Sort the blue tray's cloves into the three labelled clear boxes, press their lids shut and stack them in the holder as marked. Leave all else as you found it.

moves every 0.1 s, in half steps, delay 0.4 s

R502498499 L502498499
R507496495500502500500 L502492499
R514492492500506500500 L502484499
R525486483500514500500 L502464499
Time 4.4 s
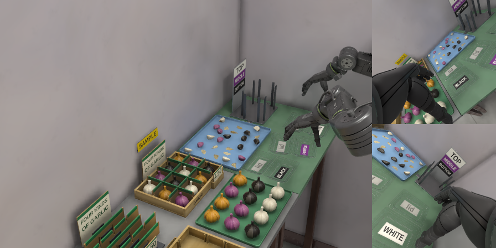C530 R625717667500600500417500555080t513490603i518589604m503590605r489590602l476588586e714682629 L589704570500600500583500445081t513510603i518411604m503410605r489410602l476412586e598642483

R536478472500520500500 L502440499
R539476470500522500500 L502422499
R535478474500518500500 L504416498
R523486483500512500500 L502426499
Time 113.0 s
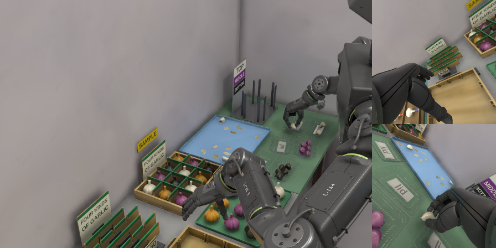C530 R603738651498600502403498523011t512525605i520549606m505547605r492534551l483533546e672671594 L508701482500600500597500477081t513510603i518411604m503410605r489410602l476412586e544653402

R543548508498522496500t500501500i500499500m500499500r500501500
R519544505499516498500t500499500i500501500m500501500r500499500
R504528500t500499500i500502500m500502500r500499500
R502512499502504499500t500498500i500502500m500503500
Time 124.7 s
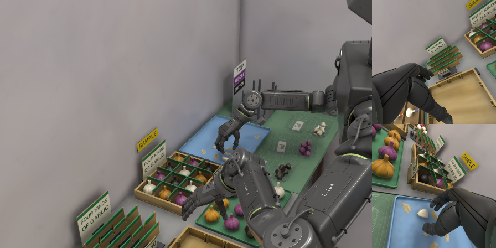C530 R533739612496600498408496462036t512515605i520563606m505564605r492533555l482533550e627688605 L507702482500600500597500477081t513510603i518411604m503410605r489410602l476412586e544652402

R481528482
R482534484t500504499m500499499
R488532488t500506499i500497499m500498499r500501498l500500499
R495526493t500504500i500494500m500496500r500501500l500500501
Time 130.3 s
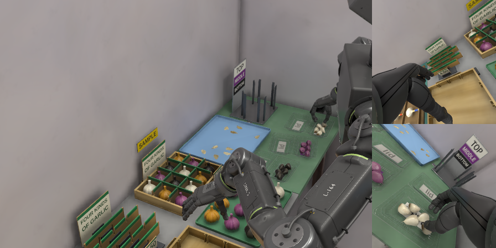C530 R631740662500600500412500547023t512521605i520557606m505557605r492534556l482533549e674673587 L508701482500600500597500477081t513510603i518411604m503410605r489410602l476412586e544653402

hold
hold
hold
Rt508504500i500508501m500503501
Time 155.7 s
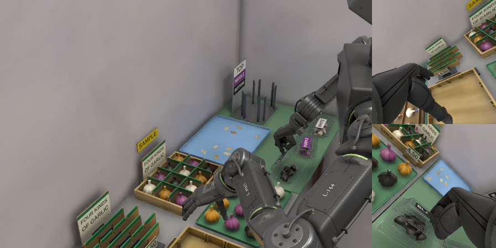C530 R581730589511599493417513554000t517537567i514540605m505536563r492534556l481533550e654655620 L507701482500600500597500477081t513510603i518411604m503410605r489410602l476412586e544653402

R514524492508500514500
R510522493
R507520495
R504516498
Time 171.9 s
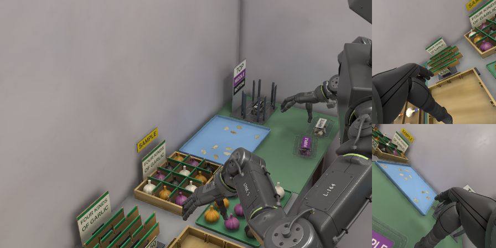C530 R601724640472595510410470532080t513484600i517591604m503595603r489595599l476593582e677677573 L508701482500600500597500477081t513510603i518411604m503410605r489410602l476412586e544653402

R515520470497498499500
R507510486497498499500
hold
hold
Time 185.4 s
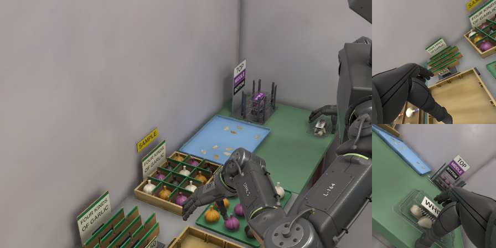C530 R631745656474595514416470545080t513490603i517587605m504588605r489588602l476586587e668686573 L508701482500600500597500477081t513510603i518411604m503410605r489410602l476412586e544652402

Rt499502500m500495500r500495500l500502499
Rt500507502i500497501m500499500r500499500l500497502
Rt500511503i499494501m500499500r500498500l500492504
Rt500514503i499493501m500499500
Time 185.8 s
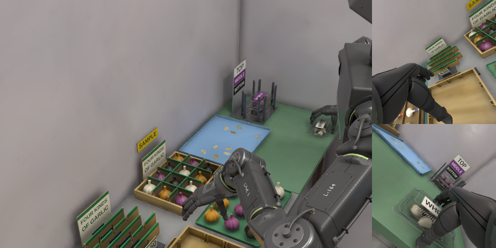C530 R631745656474596514416471545077t513491604i517581605m504581605r489580602l476583589e668686573 L508701482500600500597500477081t513510603i518411604m503410605r489410602l476412586e544652402

Rm500497500
hold
Rt500511502m500496500r500497501
R500492500
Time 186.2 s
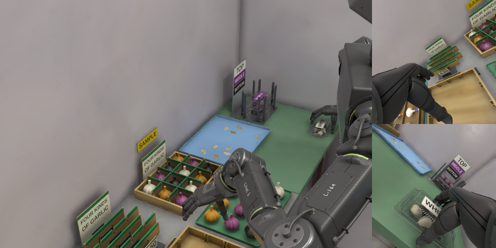C530 R631745656474596514416471545075t513493604i518580606m503581605r489580602l476579590e668686573 L508701482500600500597500477081t513510603i518411604m503410605r489410602l476412586e544652402

R500480500
R502460499
R500440500t499510502r501498500
R493426503
R481418512
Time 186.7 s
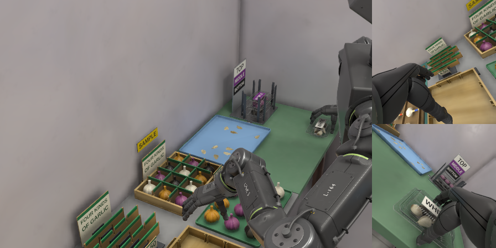C530 R631744657474596514416471545073t513494605i517580606m503581605r489580602l476577591e668686573 L508701482500600500597500477081t513510603i518411604m503410605r489410602l476412586e544653402

R460420528
R441426540498500501500
R426432551498502501500
R421436553
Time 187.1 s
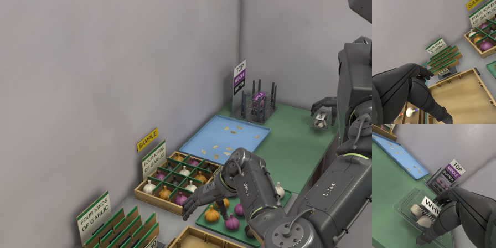C530 R630734657474596514416471545074t513494605i517580606m503581605r489580602l476577591e672683572 L508701482500600500597500477081t513510603i518411604m503410605r489410602l476412586e544652402

R420438556
R420438556
R418446557503502501500
R414454558e464478578
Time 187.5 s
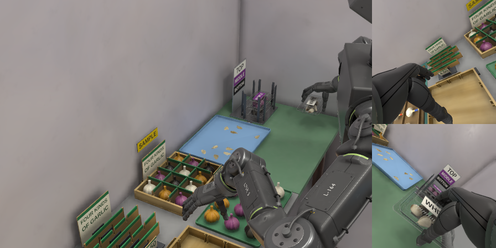C530 R620721664474596513416471546074t513494605i517580606m503581605r489580602l476577591e674679578 L508701482500600500597500477081t513510603i518411604m503410605r489410602l476412586e544652402

R410468560
R407480562500502500500
R406490564
R407496563500504500500
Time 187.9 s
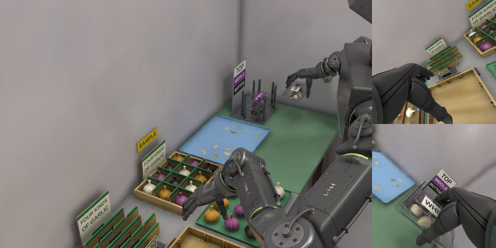C530 R606712675475596514416471546074t513494605i517580606m503581605r489580602l476577591e670675591 L508701482500600500597500477081t513510603i518411604m503410605r489410602l476412586e544652402

R412500559
R422500553t498510502i501493501r500498500
R443500540
R463498526
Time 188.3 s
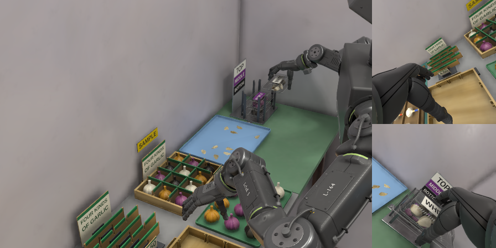C530 R587709687475596514417471548074t513494605i517580606m503581605r489580602l476577591e657671609 L508701483500600500597500477081t513510603i518411604m503410605r489410602l476412586e544653402

R481498512
hold
Rt501511502
hold
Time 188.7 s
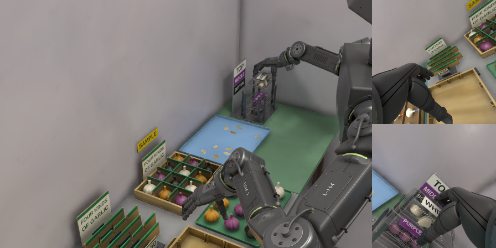C530 R576709695475596514417471548074t512493604i518580606m503581605r489580602l476577591e647670616 L507701483500600500597500477081t513510603i518411604m503410605r489410602l476412586e544653402

hold
hold
hold
R503498497
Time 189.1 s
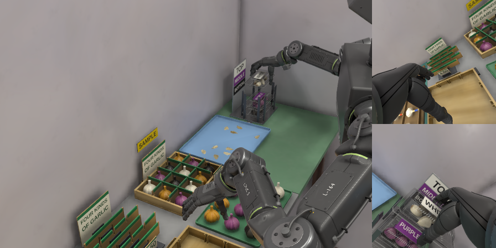C530 R574709696475596514417471548074t512494604i518580606m503581605r489580602l476577591e644669618 L508701483500600500597500477081t513510603i518411604m503410605r489410602l476412586e544652402

hold
R503496497
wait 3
R501512497
R503526497
R503544497
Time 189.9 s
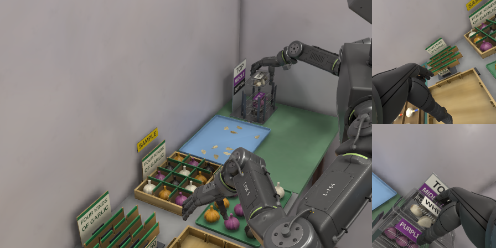C530 R575709696475596514417471548073t513495605i518580606m503581605r489580602l476577591e644669617 L508701483500600500597500477081t513510603i518411604m503410605r489410602l476412586e544653402

R501552497
R501554497
R501550497t500507501i499495500m500497500
R501540497t500502500i500498500m500499500r500499500
R501530497t500499500i500501500m500501500r500501500
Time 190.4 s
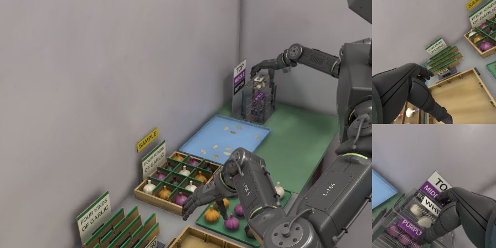C530 R575713696475596514417471548073t513495605i518580606m503581605r489580602l476577591e643671617 L508701483500600500597500477081t513510603i518411604m503410605r489410602l476412586e544653402

R501516497t500499500i500502500m500502500r500502500l500501499
Rt500499500i500502500m500503500r500503500l500502499
Rt500499500i500502501m500503500r500503500l500502499
R501500497t500495498i500505499m500507500r500507500l500506497
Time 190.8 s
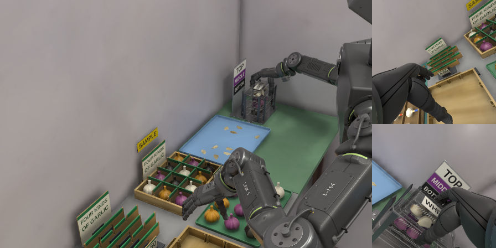C530 R575722696475596514417471548073t513494604i518580605m503580605r489580602l476577591e639674616 L508701483500600500597500477081t513510603i518411604m503410605r489410602l476412586e544653402

Rt500489494i500511496m500512497r500513497l500514493
Rt500490494i500510495
Rt500495497l500510494
R502496499t501500500l500503498
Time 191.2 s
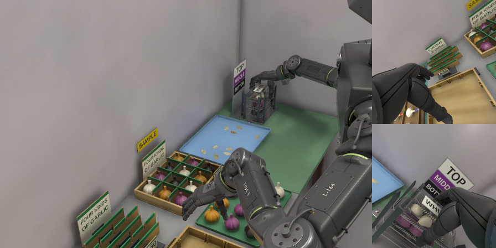C530 R575724696475596514417471548079t513492604i518583605m503583605r489583602l476578590e638675615 L508701482500600500597500477081t513510603i518411604m503410605r489410602l476412586e544653402

R502486499t499502501l500503498
R502470499t499501501
R503444497t501500500i499501500e532476508
R505426491e544468507
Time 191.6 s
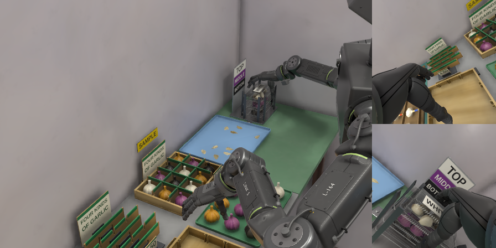C530 R575725696475596514417471548080t513482599i518593601m503595602r489595599l477591584e638675615 L508701483500600500597500477081t513510603i518411604m503410605r489410602l476412586e544653402

R516428465t501500500
R530442437t499500500
R544460409
R552472397
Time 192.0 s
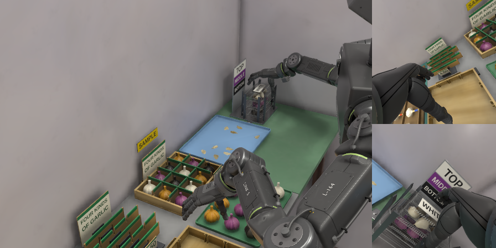C530 R575720696475596515417471548080t512484600i518595601m503595602r489596599l477594582e640674616 L507702483500600500597500477081t513510603i518411604m503410605r489410602l476412586e544653402

R553478395500500500500
R550482403
R538488425
R526492448
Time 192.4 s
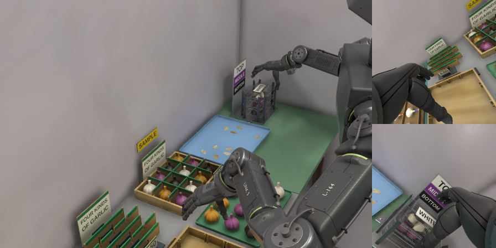C530 R578710688475596515417471548080t513484600i517595601m503595602r489596599l477594582e653671612 L508701483500600500597500477081t513510603i518411604m503410605r489410602l476412586e544653402

R514496472
hold
hold
R503500497
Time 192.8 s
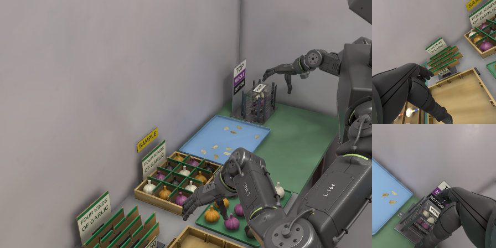C530 R587707671475596515418471548080t513484600i517595601m503595602r489596599l477594582e667672599 L508701482500600500597500477081t513510603i518411604m503410605r489410602l476412586e544653402

hold
hold
hold
hold
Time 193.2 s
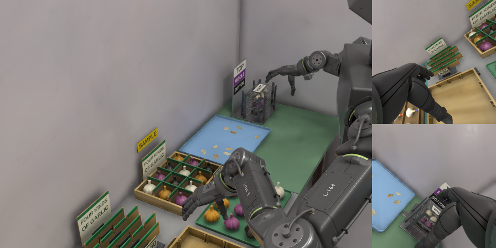C530 R588706668475596515417471548080t513484600i517595601m503595602r489596599l477594582e669672597 L508701482500600500597500477081t513510603i518411604m503410605r489410602l476412586e544653402

hold
hold
hold
hold
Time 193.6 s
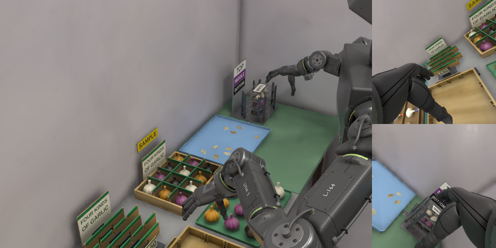C530 R588706667475596515417471548080t513484600i517595601m503595602r489596599l477594582e669672596 L508701482500600500597500477081t513510603i518411604m503410605r489410602l476412586e544653402

hold
hold
hold
hold
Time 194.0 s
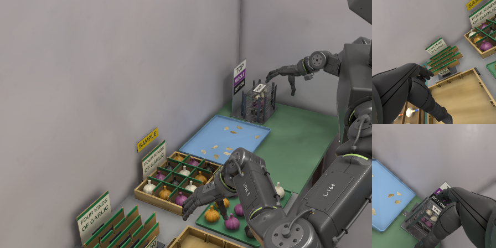C530 R588706667475596515417471548080t513484600i517595601m503595602r489596599l477594582e669672596 L508701482500600500597500477081t513510603i518411604m503410605r489410602l476412586e544653402

done
